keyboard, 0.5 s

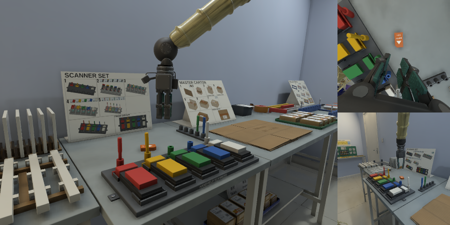R -14 144 739, 0 100 0, 14 0 99, 29. Base. Camera 297, 0 19 98, 100 -2 0

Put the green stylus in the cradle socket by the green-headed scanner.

> d69 w89
